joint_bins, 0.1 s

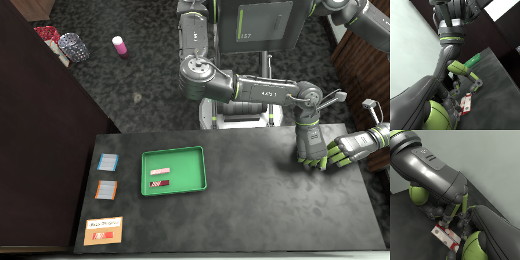R joints 96 2 -101 90 56 -70 83, 497 123 779, 3 2 -100, 96 26 3, 30, tips 16 16 107, 16 77 108, 6 44 75, -9 40 66, -22 39 60. L joints 49 56 -52 92 135 -48 -73, 502 160 790, 18 -58 -80, -23 76 -60, 0, tips 21 -44 80, 17 -47 124, 6 -43 74, -10 -40 67, -22 -39 60. Torso joints 237. Base. Camera 754 -172 1512, -45 -8 -89, 0 100 -9

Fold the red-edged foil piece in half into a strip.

128 127 128 126 128 128 126 79 128 128 128 128 128 128 128 128 128 128 128 128 128 128 128 128 128 128 128 128 128 128 0 128 128 128 128 128 128 128 128 128 128 128 128 128 128 128 128 128 128 128
